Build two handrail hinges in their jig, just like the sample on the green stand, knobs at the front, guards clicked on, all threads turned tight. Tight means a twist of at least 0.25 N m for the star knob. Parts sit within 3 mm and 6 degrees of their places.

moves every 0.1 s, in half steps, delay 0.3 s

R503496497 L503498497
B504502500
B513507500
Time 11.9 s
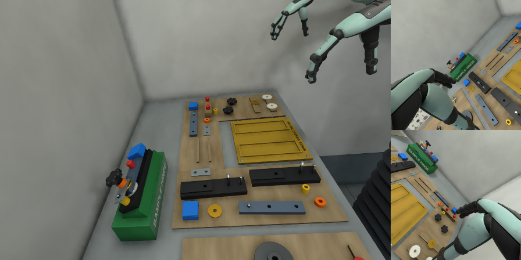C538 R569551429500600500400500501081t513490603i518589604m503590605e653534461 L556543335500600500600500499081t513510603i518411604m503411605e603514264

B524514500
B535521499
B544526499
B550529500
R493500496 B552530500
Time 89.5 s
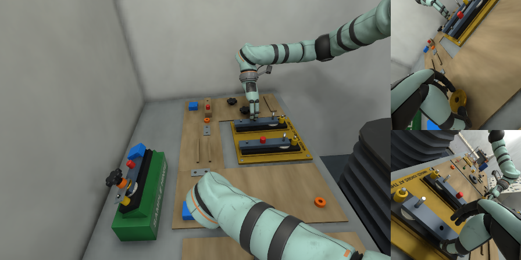C538 R535609409499600500487500401040t513513605i521566605m506565606e607569442 L498622325494600499499499400021t514484591i514439591m505462553e550561254

R400488577501572501500 L599468585501500496500
R410488568504566501500 L600468587501500496500
R424490557504556501500 L600468587
R447498540503538503500 L599466585501502496500
R471508522501522501500 L597468584
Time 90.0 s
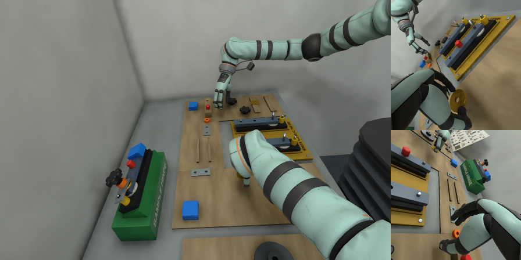C538 R510607429500600499433500426040t513513605i521566605m506565606e596567440 L520615345496600500499500400021t514484591i514439591m505462553e549558256

R489506508501512501500 L589470578500500497500
R499500501 L578474567500500497500
L554488545
L532502525
L514506509
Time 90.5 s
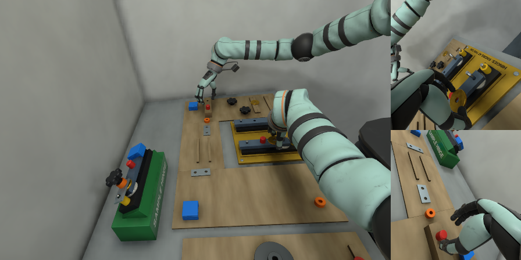C538 R497608439500600500413500451040t513513605i521566605m506565606e587565437 L546607368499600500498500400021t514484591i514439591m505462553e549556272

hold
hold
hold
R503504500 L504496499501500496500
R503514500 L504496499502500493500
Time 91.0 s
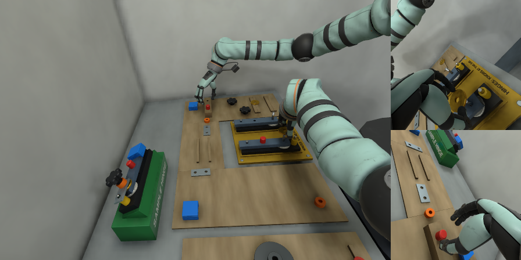C538 R497608439500600500413500451040t513513605i521566605m506565606e587565437 L554607375500600500498500400021t514484591i514439591m505462553e551557279

R501520499 L504498499500500492500
R501522499 L504498499500500492500
R503518497 L504498499500500492500
R503512497 L504498499502500493500
L504498499501500496500
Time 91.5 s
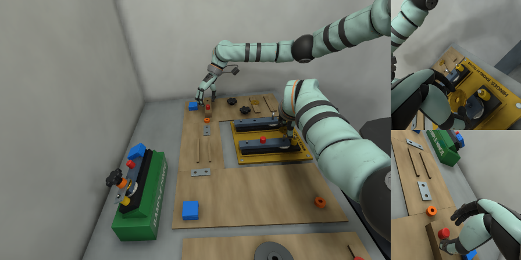C538 R497612439500600500413500451040t513513605i521566605m506565606e587566436 L555607375504600500498500400021t514484591i514439591m505462553e551557279

hold
hold
hold
hold
L501500496499500501500
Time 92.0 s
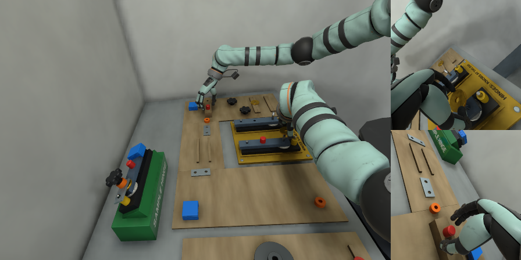C538 R497615439500600500413500451040t513513605i521566605m506565606e587567435 L556608375510600501498501400021t514484591i514439591m505462553e551558279

L503502494
L503502494
L503502497
L501504501
L500506503
L500504500
L503502497t501494499i500506499m500500499
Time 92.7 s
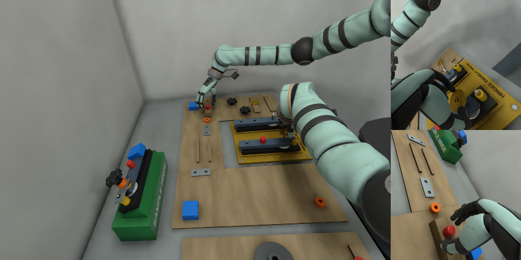C538 R497615439500600500413500451040t513513605i521566605m506565606e587567435 L556609375509600500498500400021t514484591i514439591m505462553e551558279

L503500497
hold
hold
L503486497
L503476497
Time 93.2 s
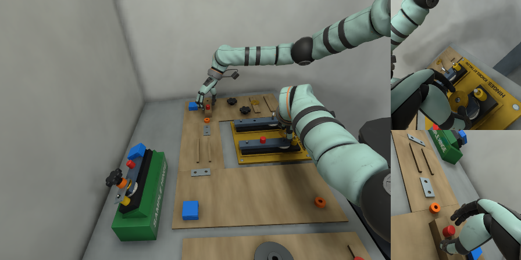C538 R497615439500600500413500451040t513513605i521566605m506565606e587567435 L556611376509600500498500400020t514483591i514439592m505462553e552559279

L503480497
hold
hold
hold
L500496497499500487500
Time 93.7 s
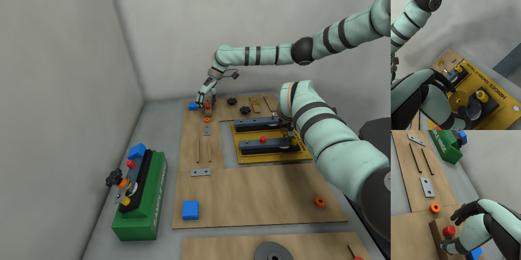C538 R497615439500600500413500451040t513513605i521566605m506565606e587567435 L556608375509600500498500400020t515483591i514439592m505462552e551558279

L500498497500500477500
L500500497500500483500
L500502497
L500504500
L500506503
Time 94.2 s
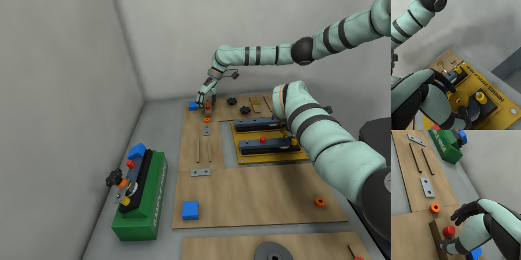C538 R497615439500600500413500451040t513513605i521566605m506565606e587567435 L556608375519598500498500400020t515483591i514439592m505462552e551558279

L501506501
L503502497
hold
L503498497
L503498497
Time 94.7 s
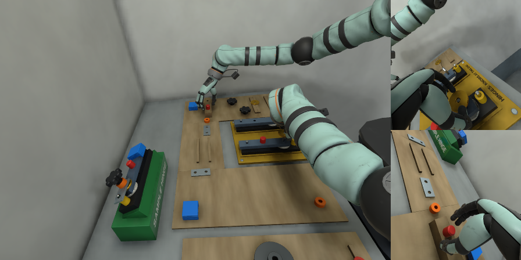C538 R497615439500600500413500451040t513513605i521566605m506565606e587567435 L555610376520598499498500400020t515483591i514439592m505462552e552559280

hold
L503498497
L503508497
L501516499
L501520499i501506497
L503520497
L503514497
